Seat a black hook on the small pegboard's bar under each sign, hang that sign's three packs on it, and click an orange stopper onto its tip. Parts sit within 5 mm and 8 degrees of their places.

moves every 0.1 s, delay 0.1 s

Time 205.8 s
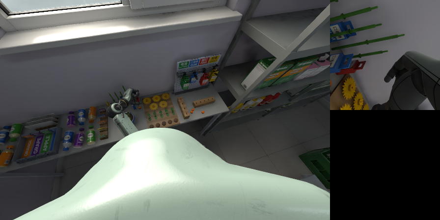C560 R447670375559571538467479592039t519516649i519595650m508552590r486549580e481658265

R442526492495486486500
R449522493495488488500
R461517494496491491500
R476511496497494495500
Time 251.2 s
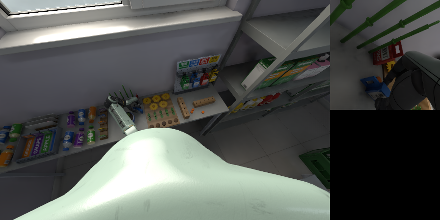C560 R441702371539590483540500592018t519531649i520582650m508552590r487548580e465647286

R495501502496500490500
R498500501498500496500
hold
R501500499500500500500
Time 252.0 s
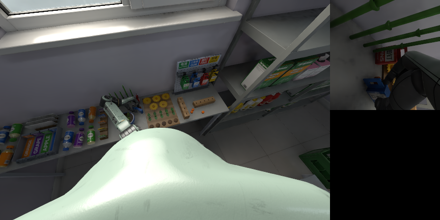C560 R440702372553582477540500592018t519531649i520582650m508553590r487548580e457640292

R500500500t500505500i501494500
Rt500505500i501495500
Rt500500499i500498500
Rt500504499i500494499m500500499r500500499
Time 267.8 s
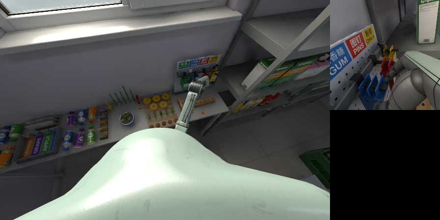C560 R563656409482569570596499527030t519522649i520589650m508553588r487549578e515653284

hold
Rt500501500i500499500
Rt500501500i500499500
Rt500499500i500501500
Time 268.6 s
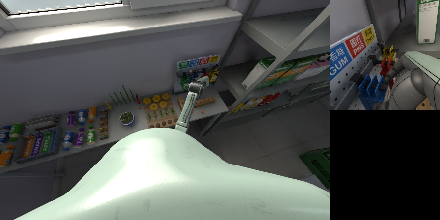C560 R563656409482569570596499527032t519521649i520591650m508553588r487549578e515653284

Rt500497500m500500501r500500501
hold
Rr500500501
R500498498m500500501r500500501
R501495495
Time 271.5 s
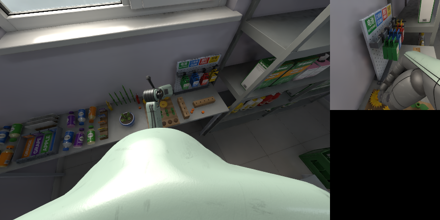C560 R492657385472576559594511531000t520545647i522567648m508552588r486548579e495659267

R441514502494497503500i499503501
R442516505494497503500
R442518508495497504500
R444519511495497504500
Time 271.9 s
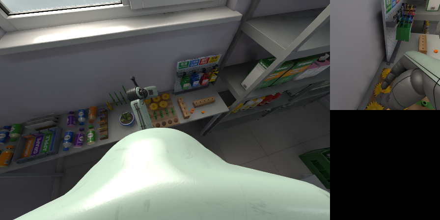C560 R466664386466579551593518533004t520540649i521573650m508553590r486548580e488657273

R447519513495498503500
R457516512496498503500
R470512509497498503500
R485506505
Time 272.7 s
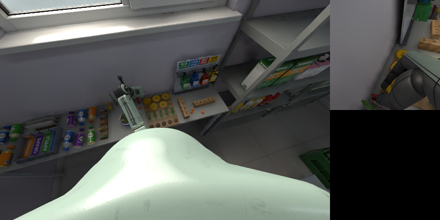C560 R442672391460581544590526535004t520540649i521573650m508553590r486548580e477652283

R500510499500501500500
R499516499
R499520499500501500500
R500520499
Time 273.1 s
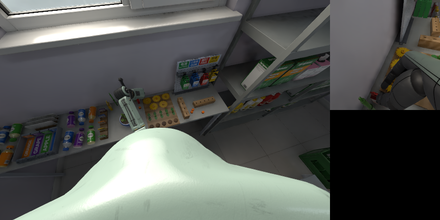C560 R442678391461581544591526534004t520540649i521573650m508553590r486548580e478653281

R500518499
R500517500
R500515500
R500511500
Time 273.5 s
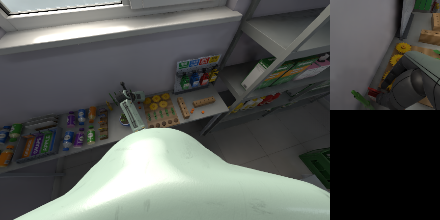C560 R442686391461581544591525533004t520540649i521573650m508553590r486548580e479654279

R500508500
R500504500
hold
hold
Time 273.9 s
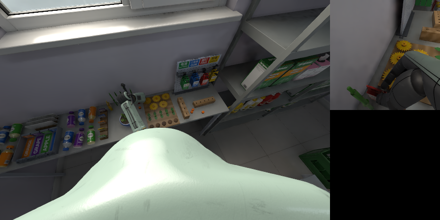C560 R442689391461581544591526533004t520540649i521573650m508553590r486548580e479654279

Rt500505499i501497500
Rt500507499i501495500
Rt500506500
Rt500504500i500495500
Rt500503500i500495500
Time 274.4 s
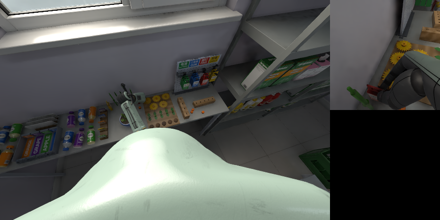C560 R442689391461581544591526533000t520546649i522568650m508553590r486548580e479654279

Ri500496500
Rt500506498i501495498m500500499r500500499
Rt501513495i502489495m500499496r500500496
Rt502518493i503484493
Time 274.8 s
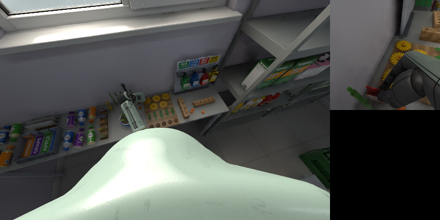C560 R442689391461581544591525533000t520547649i522566650m508553589r486548579e479654279

Rm500500496r500500496
R500498500m500500496r500500497
R500496500i503484494m500500496r500500497
R500492500m500500496r500501497
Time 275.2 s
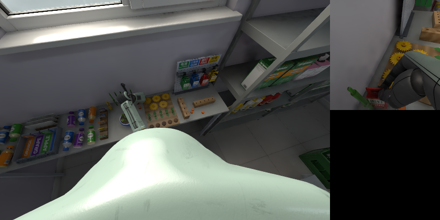C560 R442688391461581544591525533000t519549648i522566650m508552584r486548574e479654279

R500487500m500500496r500501497
R500482500
R500479500m500500496r500501497
R502479500
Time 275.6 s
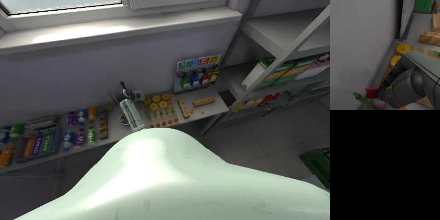C560 R442682391461581545591525533000t519550648i523566650m508552579r486549571e479654280

R505480499
R513481498m500502499r500501498
R524483496
R536486494
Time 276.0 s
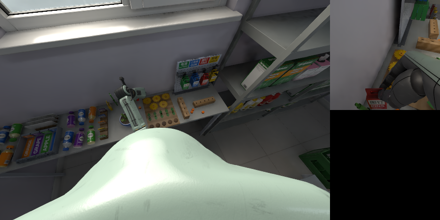C560 R446673390461581544591526533000t519550648i523566650m508553576r486551568e479653281

R548488492
R555489491
R558491490500501500500t503514495i502483493r500501500
R558492491500503500500
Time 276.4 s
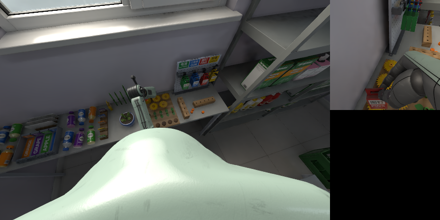C560 R467668387461581544591526533000t519550648i523566650m508554576r486551567e487656276

R558493493500505499500
R558495495500508499500
R557499496500512500500
R558501497500515500500
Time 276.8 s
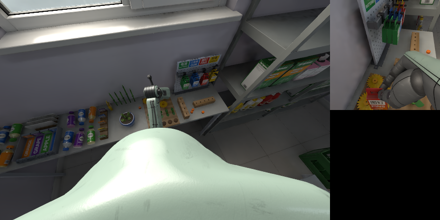C560 R490665384464581547593526527000t520549648i522565650m508554576r486552567e494658272

R558502499500518499500
R557504501500520499500
R556505502500522499500
R557506502500523499500
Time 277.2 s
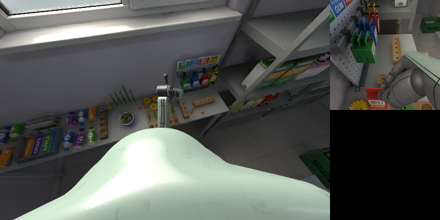C560 R520667383479580555596526499000t520549648i522565650m508554576r486552567e499658273

R558505502500522499500
R556506503500522499500
R551509505499523499500
R540515511499523499500
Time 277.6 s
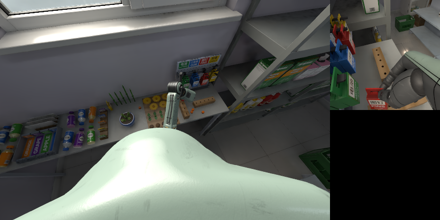C560 R545670384498581559591526467000t520549648i522565650m508554576r486552567e504656280

R525523518500522499500
R511526521500519499500
R500524520500515499500
R496517515500509500500t505515495
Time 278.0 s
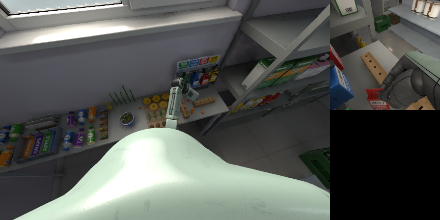C560 R556679391516581556577525441000t519549648i522565650m508554576r486552567e507650291

R497507507
hold
hold
hold
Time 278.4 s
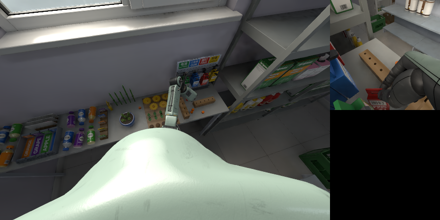C560 R555683394519581555574525437000t520549648i522565650m508554576r486552567e506648296

R499501500500500498500
R499502500500500496500
R499503499500500493500
R500504499499500491500
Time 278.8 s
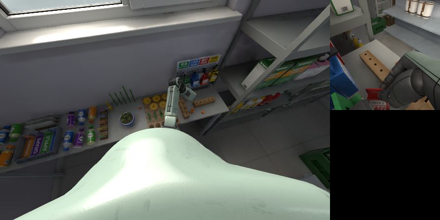C560 R555683394522580555575522437000t520549648i522565650m508554576r486552567e506648296

R499506499499500489500
R499507500499500489500
R499510499499501492500
R500510499500501496500
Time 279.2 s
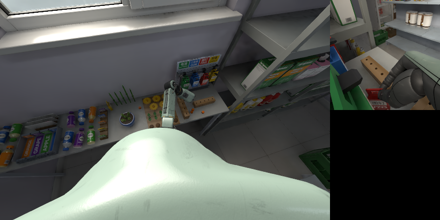C560 R556686394535577554577509437000t520549648i522565650m508554576r486552567e503649295

R500508499
R500506500
hold
R500501500
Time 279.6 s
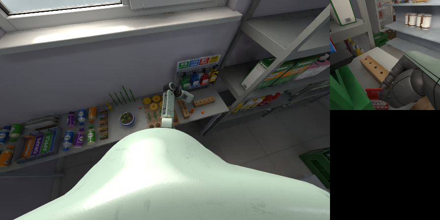C560 R556689394537576554577508437000t520549648i522565650m508554576r486552567e502649294

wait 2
Rt502508497i501492497
Rt499500500i500499500
Rt500499500i500501500
hold
Rt501500500i500501500
Rt501499500i500501500
Rt500495500i499505500m500500501r500500501
Rt500492500i499507500m500501504r500498505
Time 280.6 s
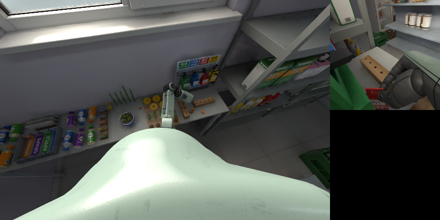C560 R556689394536576554577508437000t520547648i522567650m508554576r486552567e502649294

Ri499506500m500498508r500499506
Ri500502500m500496507r500499506
Rt500499500m500499507r500499506
Rm500500506r500499505
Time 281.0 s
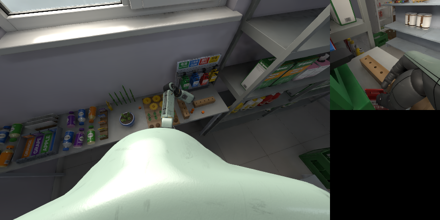C560 R556689394536576554577508437005t520539648i521574650m508552583r486550573e502649294

R500499500m500501504r500498504
R500496500i499500500m500500502r500499503
R500492500
R500488500m500500501
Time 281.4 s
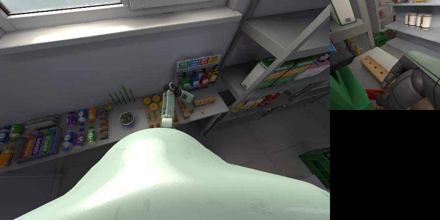C560 R556689394536576554577508437005t520539648i522573650m508552589r486548579e502649294

R500483500
R500479500
R500480500
R500486500
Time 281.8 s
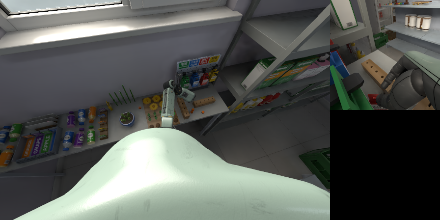C560 R556682394536576554577508437005t520539648i521573650m508552590r486548580e502649295

R500492500
hold
hold
hold
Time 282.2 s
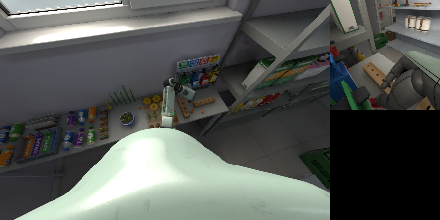C560 R556677394536576554577508437005t520539648i521573650m508552590r486548580e502648295

R502499500500496499500t500496500i500504500
R504499500499491499500t500492500i499508500
R507499499499484499500t500490500i499510500
R509498499499478499500t500489500i499511500
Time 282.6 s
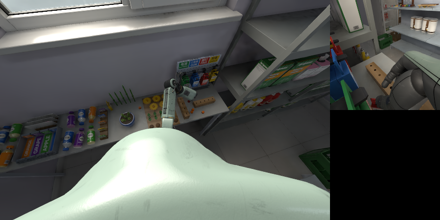C560 R556677394533576555581507442010t520535648i521577650m508552590r486548580e503650293

R511497498499473498500t500489500i499511500
R512497498499470498500t500489500i499511500
R513497499499470498500t500489500i500511500
R512497500500471498500t500492500
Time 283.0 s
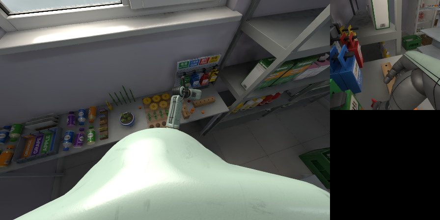C560 R560676394512577562597504477031t520522649i520591650m508552590r486548580e506655280

R510499500500473499500i500504500
R509500500499474499500
R509502500499474498500
R508503501500475498500
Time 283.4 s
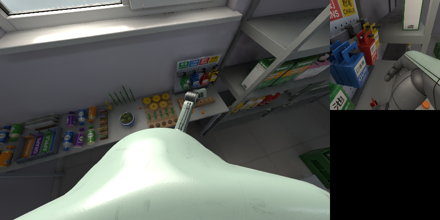C560 R564676394484579560597502523042t520514649i520598650m508552590r486548580e510657274

R508504501500475499500
R507506501499474499500
R506507502499474499500
R505507503499474499500
